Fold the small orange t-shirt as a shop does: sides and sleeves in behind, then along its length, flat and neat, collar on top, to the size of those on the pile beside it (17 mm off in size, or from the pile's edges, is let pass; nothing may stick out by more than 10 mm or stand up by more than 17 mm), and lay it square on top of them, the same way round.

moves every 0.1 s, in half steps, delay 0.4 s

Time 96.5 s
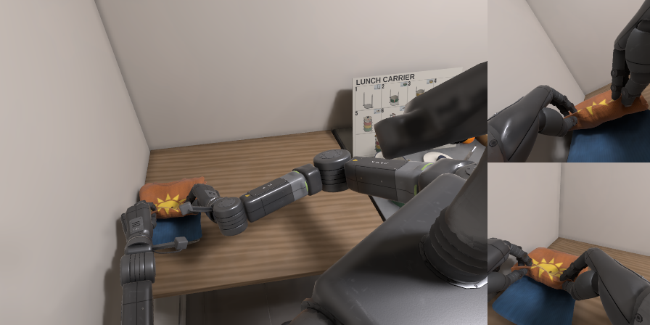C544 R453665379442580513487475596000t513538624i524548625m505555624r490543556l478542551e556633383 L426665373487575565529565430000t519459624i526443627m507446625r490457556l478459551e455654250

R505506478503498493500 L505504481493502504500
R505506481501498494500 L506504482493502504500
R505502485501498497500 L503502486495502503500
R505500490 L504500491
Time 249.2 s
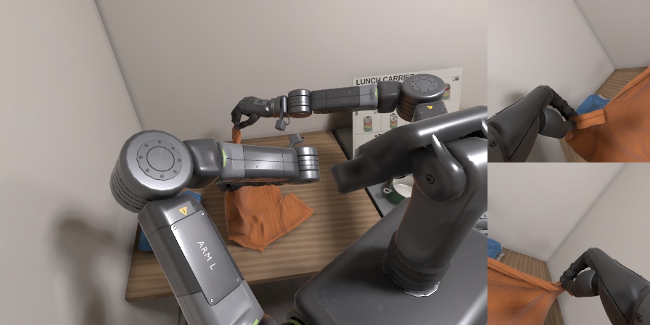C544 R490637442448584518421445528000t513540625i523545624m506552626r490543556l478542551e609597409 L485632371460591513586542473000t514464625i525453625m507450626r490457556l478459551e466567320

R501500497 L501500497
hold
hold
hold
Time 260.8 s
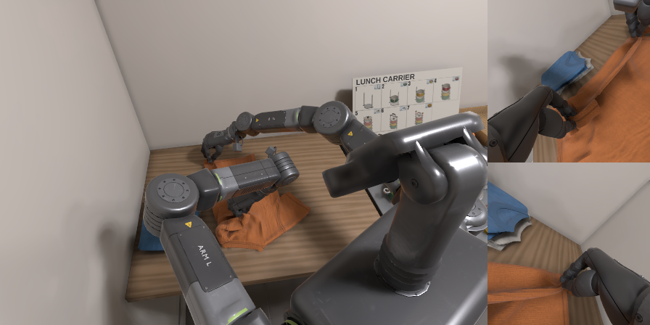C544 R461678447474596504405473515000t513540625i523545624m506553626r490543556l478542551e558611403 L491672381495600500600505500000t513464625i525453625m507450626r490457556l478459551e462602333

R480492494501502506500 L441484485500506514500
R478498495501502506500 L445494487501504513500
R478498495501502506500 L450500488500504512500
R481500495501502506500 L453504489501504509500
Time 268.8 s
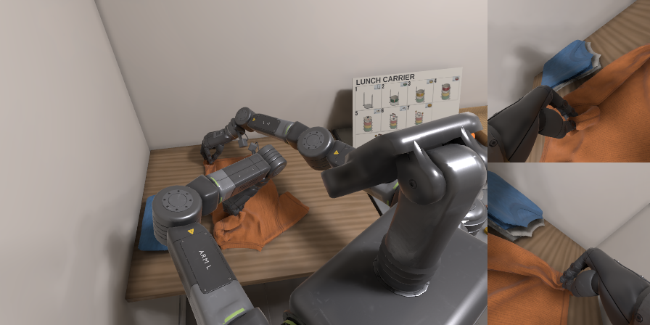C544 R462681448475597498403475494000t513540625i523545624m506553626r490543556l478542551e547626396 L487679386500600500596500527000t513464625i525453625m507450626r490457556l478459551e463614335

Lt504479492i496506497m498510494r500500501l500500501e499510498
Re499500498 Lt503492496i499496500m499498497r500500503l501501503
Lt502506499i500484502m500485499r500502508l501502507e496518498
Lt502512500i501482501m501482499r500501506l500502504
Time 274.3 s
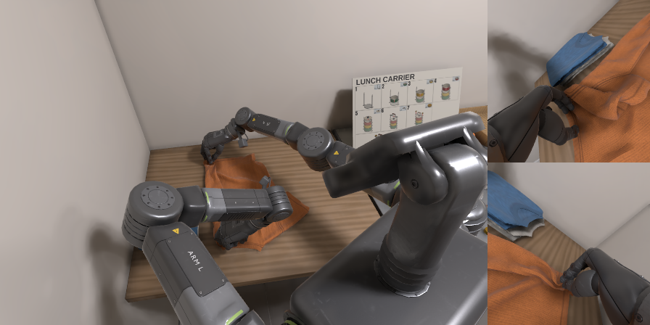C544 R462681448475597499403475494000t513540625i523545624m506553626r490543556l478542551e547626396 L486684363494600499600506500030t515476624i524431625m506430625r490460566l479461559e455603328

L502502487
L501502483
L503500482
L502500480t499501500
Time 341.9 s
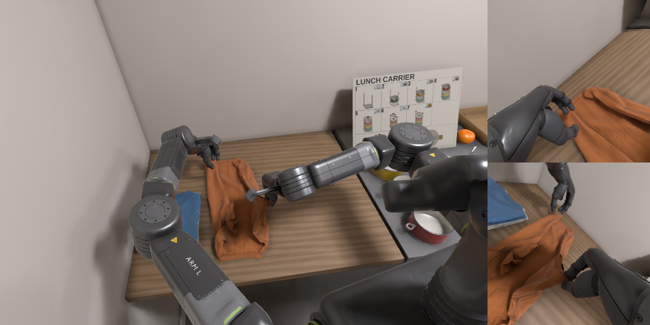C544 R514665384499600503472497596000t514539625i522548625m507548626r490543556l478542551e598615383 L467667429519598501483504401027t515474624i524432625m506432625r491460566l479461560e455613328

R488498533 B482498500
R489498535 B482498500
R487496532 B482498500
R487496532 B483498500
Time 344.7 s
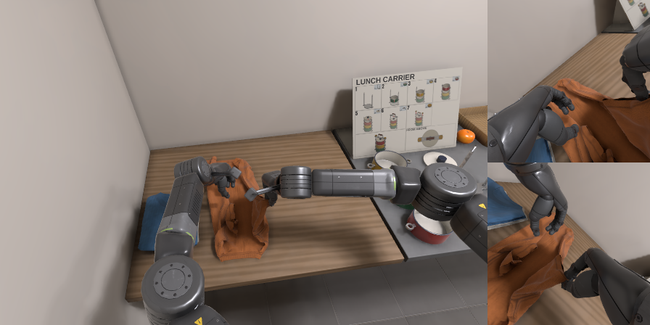C544 R514664384499600503472496596000t514539625i522548625m507548626r490543556l478542551e601616348 L482667398519598501483504401027t515474624i524432625m506432625r491460566l479461560e469613296

R513488499496498509500 L507496484499494503500t500496500
R515488498496498512500 L507496481499494503500t500496499i499503499r500500499l500500499
R519486500494498513500 L511496479500492504500t500490498i499505499m500504499r500500498l500500498
R522486501495496515500 L511498477500492504500t500498500i500501500m500501500r499500500l500499500
R523484500493496516500 L513496475501490506500t500495499i500503500m500503499r499499499l500499499
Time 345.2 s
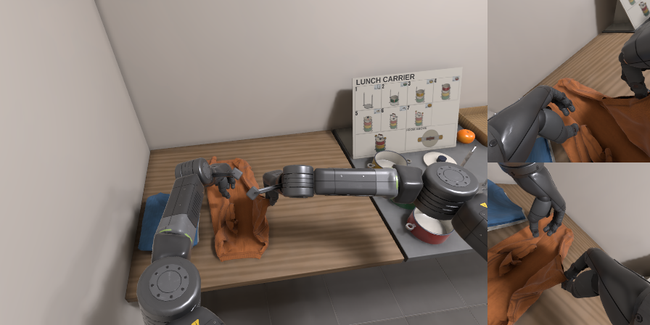C544 R515664384497600503471496596000t514539625i522548625m507548626r490543556l478542551e603616348 L482667397518598501484504401021t515472625i524436626m506436625r491460566l479461560e468613295

R525484499494496518500 L512498474500488504500t500504501i500497501m500498501r500500501l500500501
R528486499493496519500 L514496473501488506500t500504501
R531488500493496519500 L514498473499488506500r500500501
R531490500492494517500 L514500473499488506500m500499500e498464489
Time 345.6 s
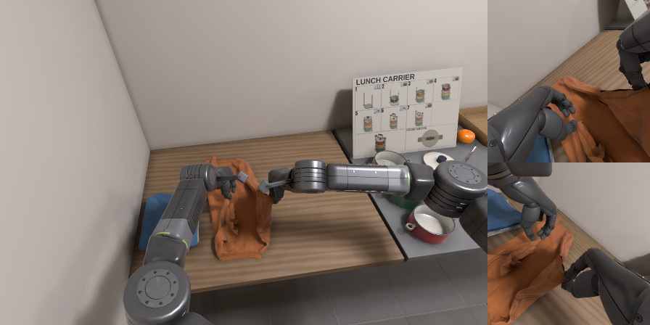C544 R518662384488599499470497595000t514539625i522548625m507548626r490543556l478542551e609617350 L483667393516599502489503401012t515466624i524439625m506439625r490460565l479461559e464609292

R529490498493494519500 L512502474499488506500e501466494
R529492498493496519500 L512504474501486506500e500470493
R529496498492496517500 L513506475500488504500e500478493
R526494500492496517500 L512506478500488504500e500488496
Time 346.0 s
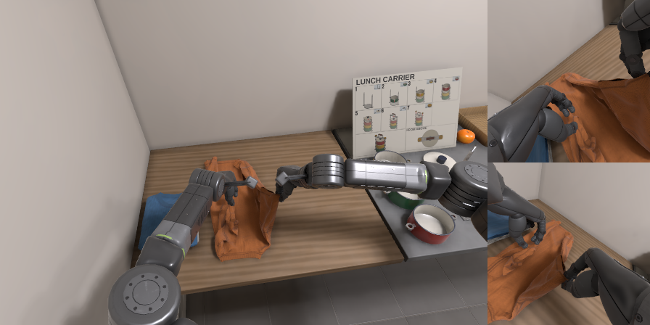C544 R522660384477597494468498595000t514539625i522548625m507548626r490543556l478542551e619619352 L485667388512599503497503400017t515469624i523437626m506437626r490460566l479461560e461604288

R525496499492496514500 L510508482500490504500e499498498
R522498498494496513500 L508510483500490504500e496506498
R521494499496496512500 L508508486499490503500e500502500
R518498498495498510500 L508508486499492503500e501500502
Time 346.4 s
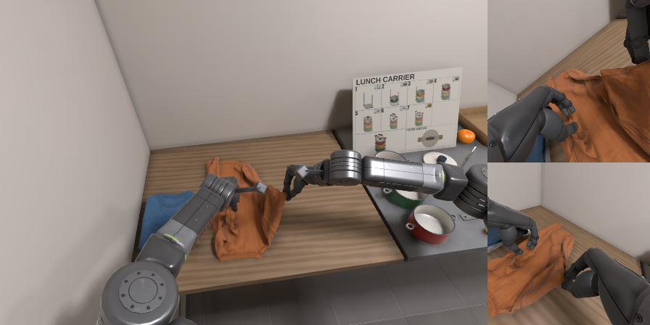C544 R527658384466593488465499594000t514539625i522547625m507548626r490543556l478542551e629622352 L487668384509600504506504400018t515470625i523437626m506437625r490460566l479461560e461598286

R515496498495498508500 L508504490499494503500e503502505
R511500498 L505502492
hold
hold
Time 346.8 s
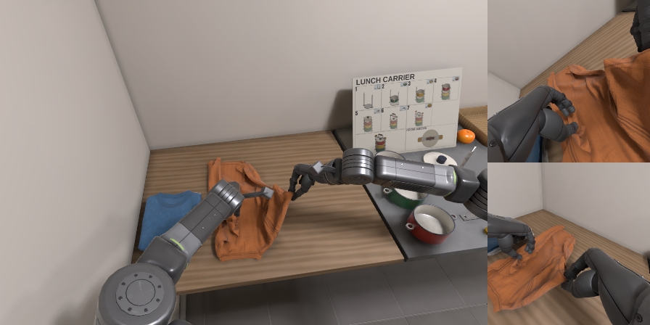C544 R530658384459590484463500593000t514539625i522547625m507548626r490543556l478542551e636625352 L489671381506600505512504401018t515470625i523437626m506437625r490460566l479461560e461598285

L501498497
hold
R502498499501500502500
hold
hold
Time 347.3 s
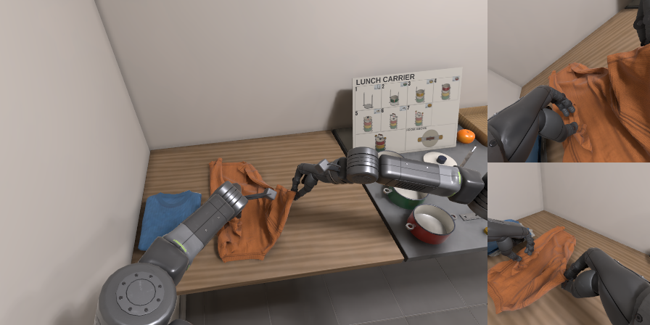C544 R532658384457588482462500593000t514539625i522547625m507548626r490543556l478542551e639626351 L489671380505600504514504401018t515470625i523437626m506437625r490460566l479461560e461598285

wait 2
L502498496499496503500
L504500495499492503500
R499500498 L505502492499488503500
L504506491498484504500
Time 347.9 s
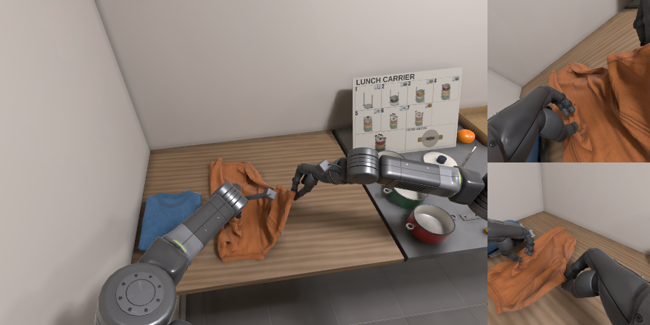C544 R532658384456588482462500593000t514539625i522547625m507548626r490543556l478542551e639626351 L489671380505600504514504401018t515470625i523437626m506437625r490460566l479461560e461598285

R497500499 L504508491499484506500
L505512492499484506500
R497500499 L505516492500486504500
L505520492499488503500
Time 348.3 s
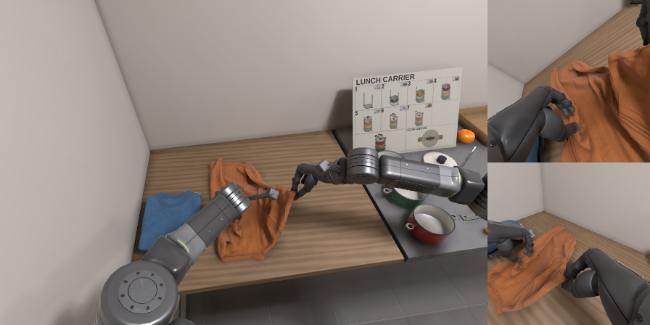C544 R532658384456588482462500593000t514539625i522547625m507548626r490543556l478542551e639626351 L489672379503600504520503402018t515470625i523437626m506437625r490460566l479461560e461597285

R497502499 L503522493
L502522496e506510510
R498500501 L501526497e506510510
R500500500 L501526497
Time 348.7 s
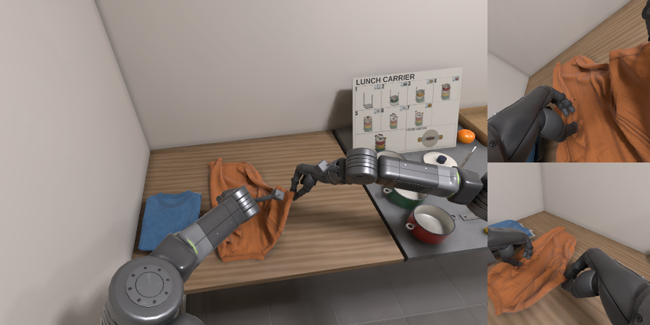C544 R531658384456588482462500593000t514539625i522547625m507548626r490543556l478542551e639626351 L490674378500600503528503404018t515470625i523437626m506437625r490460566l479461560e463597287

R500500500 L501524497
L502518499e497524502
hold
L501504497
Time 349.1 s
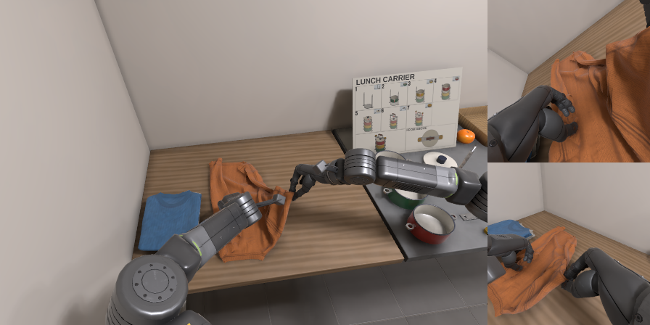C544 R531659384456588482462500593000t514539625i522547625m507548626r490543556l478542551e638627351 L490679378499600503531503405018t515470625i523437626m506437625r490460566l479461560e463599289

L501498497
hold
hold
L498500497t500494500i500506500m500505500
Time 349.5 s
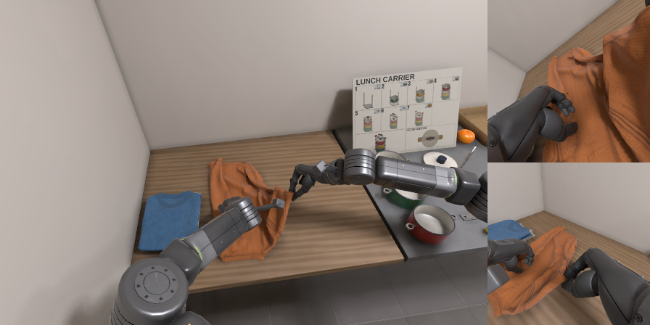C544 R530659385456588482462500593000t514539625i522547625m507548626r490543556l478542551e638627351 L490683378499600503531503405018t515470625i523437626m506437625r490460566l479461560e463602289

L495500496
L493502497t500494500i500507500m500505500
L493502497t500495500i500507500m500505500
Lt500495500i500507500m500505500
Lt500495500i500507499m500505500
Lt500494500i500507498m500505500
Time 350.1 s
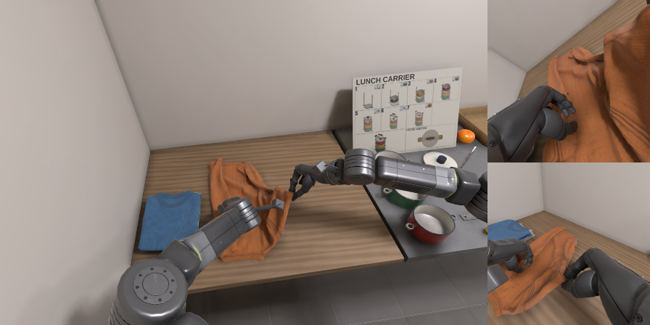C544 R530659385456588482462500593000t514539625i522547625m507548626r490543556l478542551e638627351 L489683377499600503531503405010t515466625i524441626m507440625r490460566l479461560e463603289

Lt500492499m500506500
Lt500494499m500506499
Lt500491497i498504499m499504498
Lt501483494i497508497m499508496r500500498l500500498
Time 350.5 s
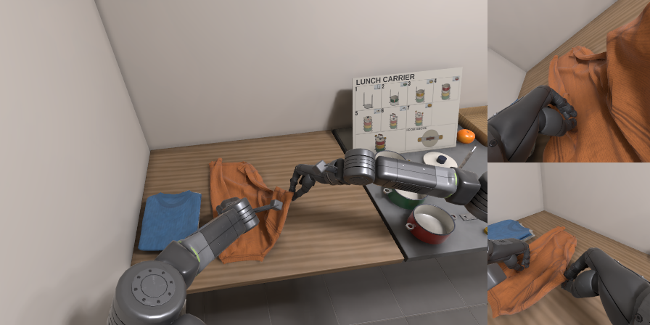C544 R530659385456588482462500593000t514539625i522547625m507548626r490543556l478542551e638627351 L488684377499600503531503405001t515462625i524448626m507445626r490460566l479461560e462603288

Lt502475490i496511496m498511494r500500497l501500497
Lt503474490i496511496
Lm499511494r500500497l501499497
Lr500500497
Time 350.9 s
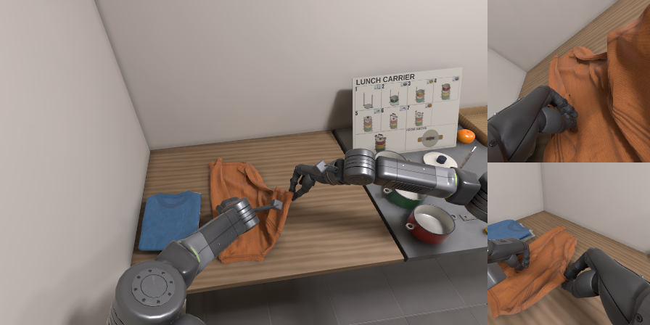C544 R530659385456588482462500593000t514539625i522547625m507548626r490543556l478542551e638627351 L488684377499600503531503405000t515462626i525450626m507447627r490460566l479461560e462603288

Ll500500498
L501496497r500500497l500500498
L501492497l500500498
L501486497r500499497l500499498
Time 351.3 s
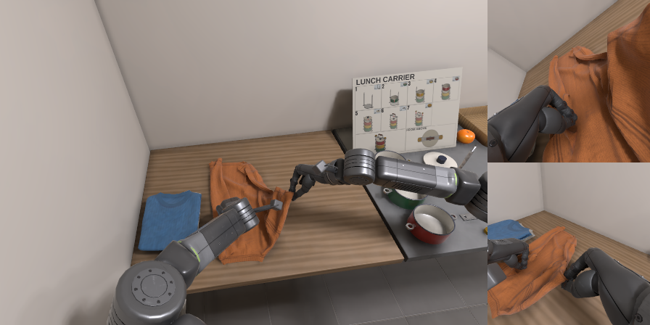C544 R530659385456588482462500593000t514539625i522547625m507548626r490543556l478542551e638627351 L488684377499600503531503405000t514459625i522455624m506447626r490460563l479461557e462603288

L499482498l500499498
L499476498r500499498
L499474498r500499498l500499498
L499474498
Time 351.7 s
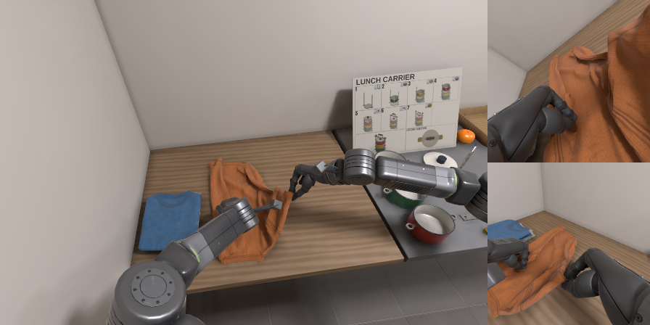C544 R530659385456588482462500593000t514539625i522547625m507548626r490543556l478542551e638627351 L488683377499600503531503405000t514459625i522455624m507447626r490460559l479460554e462603288

L498478497r500499499l500499499
L498482497r499498499
L499486498
L500490500
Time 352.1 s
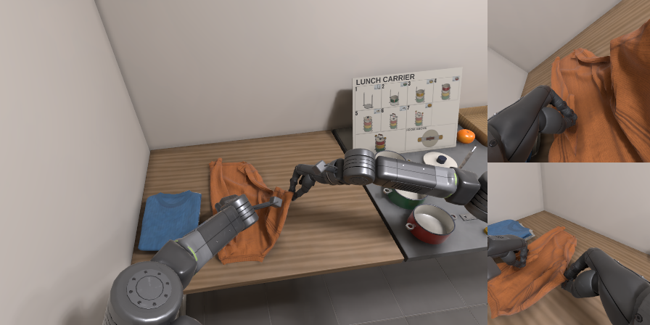C544 R530659385456588482462500593000t514539625i522547625m507548626r490543556l478542551e638627351 L488680377499600503531503405000t514459625i522455624m507447626r490459557l478459552e462601287

hold
hold
hold
L499492498
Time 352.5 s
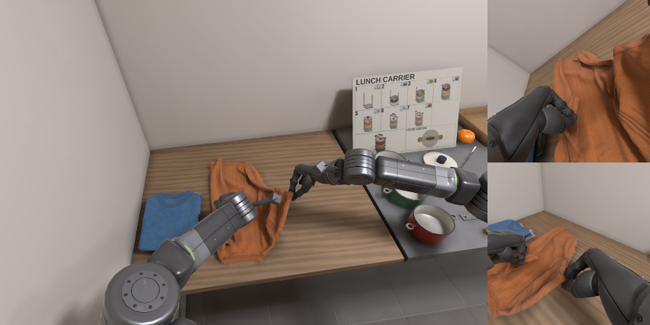C544 R530659385456588482462500593000t514539625i522547625m507548626r490543556l478542551e638627351 L487677377499600503531503405000t514459625i522455624m507447626r490457556l478458551e461600286

L496488498
L493482497502502499500
L491480496501504497500
L488474496501504497500e493490488
Re498496501 L485472495501504497500e493486485
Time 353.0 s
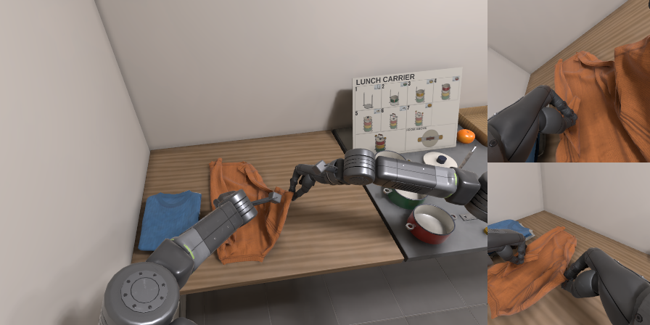C544 R530659385456588482462500593000t514539625i522547625m507548626r490543556l478542551e638627351 L487676377499600503531503405000t514459625i522455624m507447626r490457556l478458551e461599286

L483470496502504496500
L485468498502506496500
L485470498
L486470497501504497500
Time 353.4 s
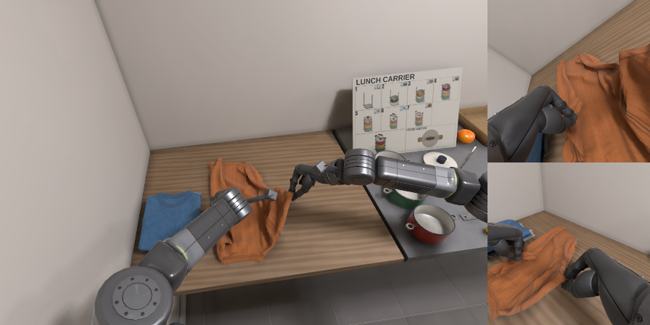C544 R530659385456588482462500593000t514539625i522547625m507548626r490543556l478542551e638627351 L485672377501600504529503404000t514459625i522455624m507447626r490457556l478458551e460598284

L488472496501504497500
L488474496501504497500
L491480496501504497500
L494484499
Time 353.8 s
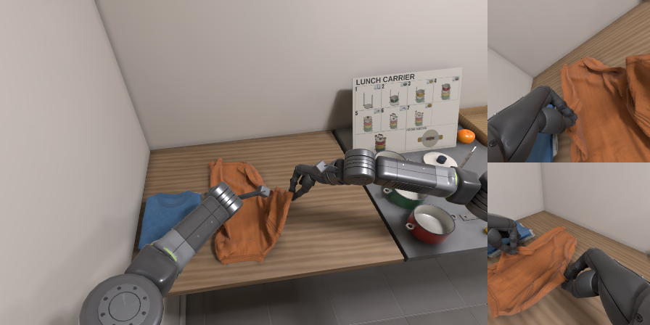C544 R530659385456588482462500593000t514539625i522547625m507548626r490543556l478542551e638626351 L482667376503600505526504404000t514459625i522455624m507447626r490457556l478458551e458596281

hold
hold
hold
hold
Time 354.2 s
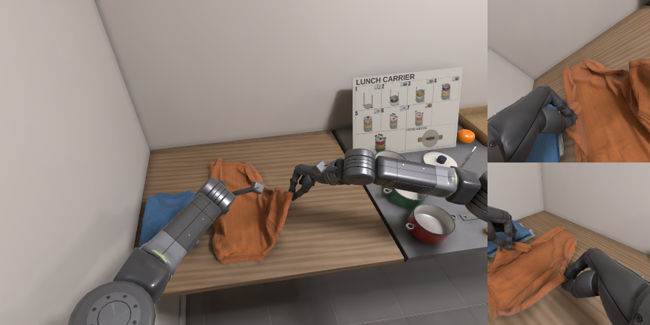C544 R530659385456588482462500593000t514539625i522547625m507548626r490543556l478542551e638626351 L480663376505600505524504403000t514459625i522455624m507447626r490457556l478458551e456595278

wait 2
L498492497501502497500
L495488496
L491482496501504494500
L489478497501504494500
L483476496503506493500
L481476495502506492500e489502486
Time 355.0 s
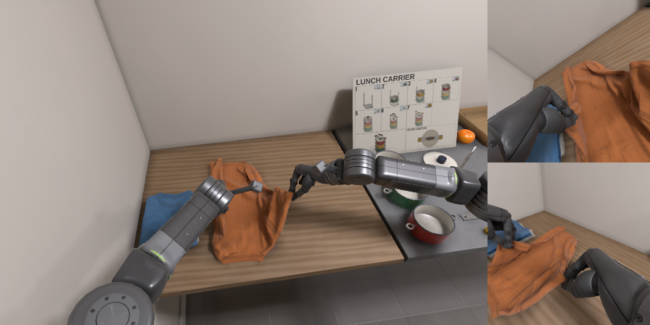C544 R530659385456588482462500593000t514539625i522547625m507548626r490543556l478542551e638626351 L479662376505600505524503403000t514459625i522455624m507447626r490457556l478458551e456595277

L478476495501506490500e489504486
L478478495501504490500e490504487
L475482494503504489500e489512486
L474484495503504489500
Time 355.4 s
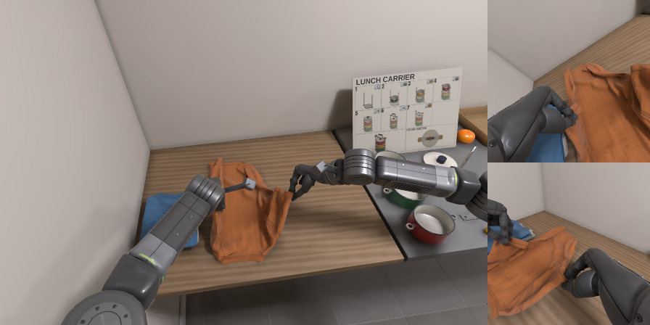C544 R530659385456588482462500593000t514539625i522547625m507548626r490543556l478542551e638626351 L477659376509599506521504402000t514459625i522455624m507447626r490457556l478458551e454596275

L472486494503506489500
L472490494503504489500
L475490494502504492500
R502498499 L478492495502502492500
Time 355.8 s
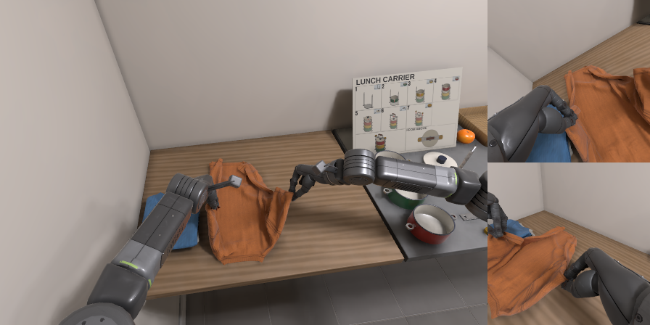C544 R530659385456588482462500593000t514539625i522547625m507548626r490543556l478542551e638626351 L473655375516598506518503402000t514459625i522455624m507447626r490457556l478458551e452596271

L483496496500502493500
L486496497501502494500
hold
hold
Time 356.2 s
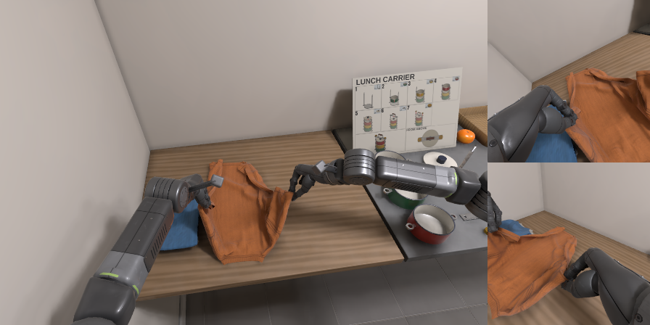C544 R530659385456588482462500593000t514539625i522547625m507548626r490543556l478542551e638626351 L467653374523597508515504401000t514459625i522455624m507447626r490457556l478458551e450600268

L502496499500500500500
hold
hold
hold
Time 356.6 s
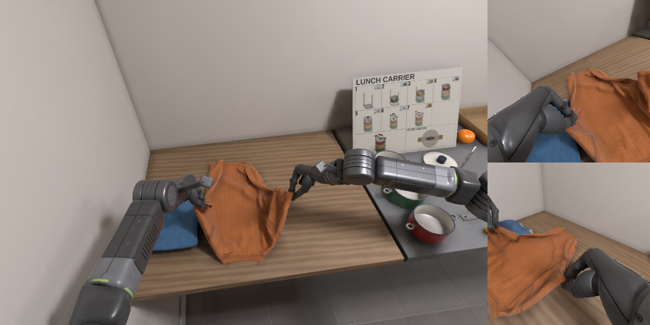C544 R530659385456588482462500593000t514539625i522547625m507548626r490543556l478542551e638626351 L464653374527596508514504401000t514459625i522455624m507447626r490457556l478458551e449602267

L504504500
L506512499
L507520500498500501500
L509518499
L512512500
L519504500
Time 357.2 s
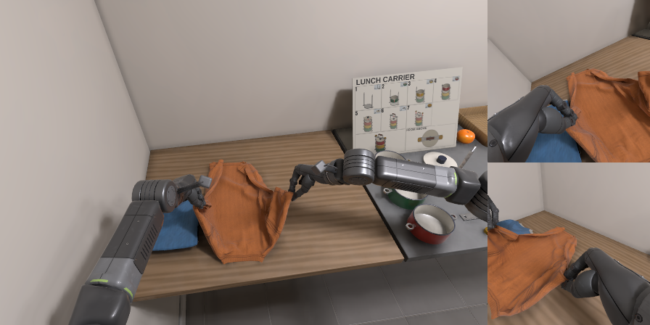C544 R530659385456588482462500593000t514539625i522547625m507548626r490543556l478542551e638626351 L464653374527596508514504401000t514459625i522455624m507447626r490457556l478458551e449602268

L527496502e507486512
L538492505e509482511
L545490505
L548492506
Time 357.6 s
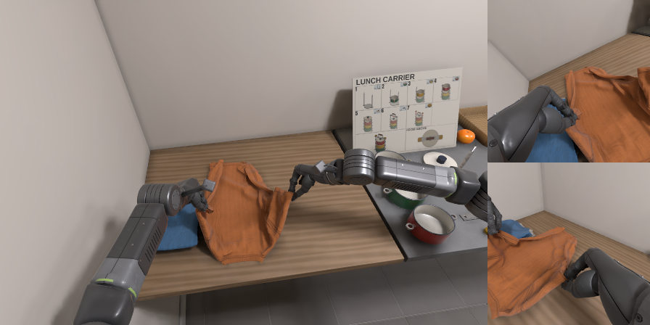C544 R530659385456588482462500593000t514539625i522547625m507548626r490543556l478542551e638626351 L466657374527596507514503401000t514459625i522455624m507447626r490457556l478458551e449603268

L545494505
L545498505
L544504506500502500500
L544508506501504502500
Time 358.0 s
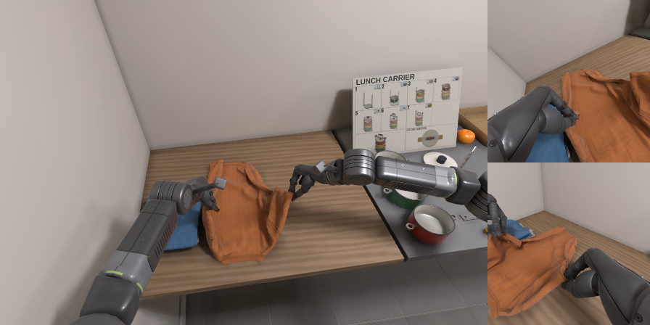C544 R530659385456588482462500593000t514539625i522547625m507548626r490543556l478542551e638626351 L473656375527596507514503401000t514459625i522455624m507447626r490457556l478458551e450601270

L543510504499506503500
L543512504499506503500
L540512504
L537512503501504502500e513498520
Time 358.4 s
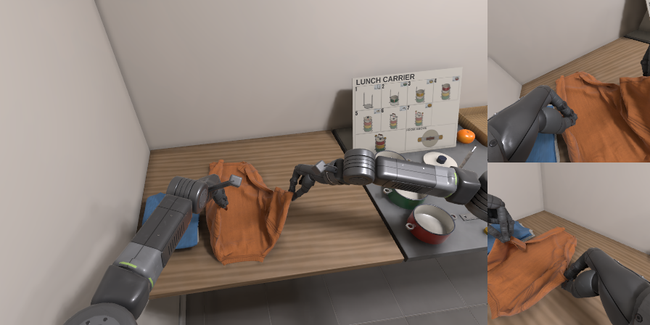C544 R530659385456588482462500593000t514539625i522547625m507548626r490543556l478542551e638626351 L481656377527596507513503401000t514459625i522455624m507447626r490457556l478458551e452599273

L533514503501504502500e513494518
L530514503499504503500e514500522
L530518503499504503500e513504520
L527520502499504503500e509506515
